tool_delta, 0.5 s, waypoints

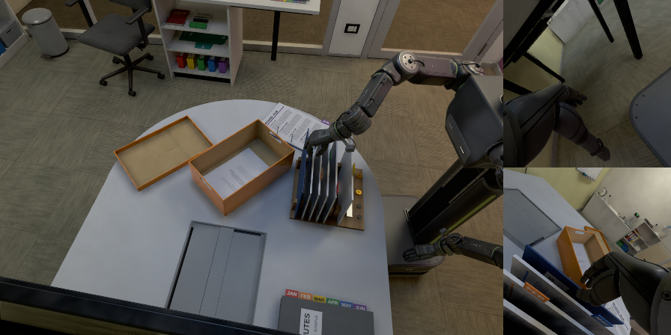R 239 882 674, 0 100 0, -99 0 17, 10, tips 13 28 104, 18 51 105, 3 51 105, -10 52 102, -23 53 91. L 782 1413 494, 0 100 0, 100 0 0, 81, tips 13 10 103, 18 -89 104, 3 -90 105, -11 -90 102, -24 -88 86. Base. Camera 1914, 1 82 57, 100 -1 0

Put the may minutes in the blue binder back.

R494490566500500500501t500499500i500500500m500500500r500500500l500500500 L500500500500500500500 B500500500
